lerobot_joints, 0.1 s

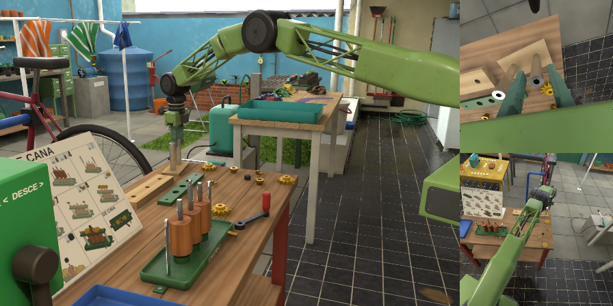R joints -2 72 48 0 60 -21, 1153 43 95, 0 0 -100, 39 -92 0, 41. Torso joints 775. Base. Camera -44 1020 524, 65 -70 -29, -73 -68 0
{"j1.pos": -2.3, "j2.pos": 72.0, "j3.pos": 47.7, "j4.pos": -0.2, "j5.pos": 60.1, "j6.pos": -20.8, "grip.pos": 39, "t1.pos": 775.0, "forward.pos": 0.0, "left.pos": 0.0, "turn_left.pos": 0.0}

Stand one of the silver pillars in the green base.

{"j1.pos": -2.3, "j2.pos": 72.0, "j3.pos": 47.7, "j4.pos": -0.2, "j5.pos": 60.2, "j6.pos": -20.8, "grip.pos": 0, "t1.pos": 775.0, "forward.pos": 0.0, "left.pos": 0.1, "turn_left.pos": 0.0}
